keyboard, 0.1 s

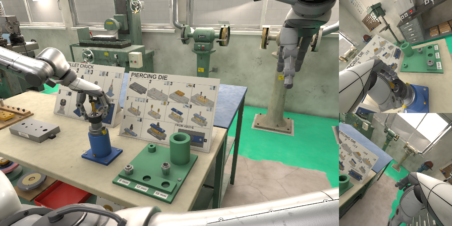R 250 150 487, 0 100 0, 41 0 91, 104, tips 9 -10 133, 25 112 135, 7 113 135, -11 113 131. L -286 371 750, -1 100 1, -96 -1 -27, 43, tips 14 -20 134, 26 -79 136, 6 -79 135, -12 -46 60. Base. Camera 1400, -1 44 90, 100 3 0

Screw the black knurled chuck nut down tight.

L> f1 e10 x15
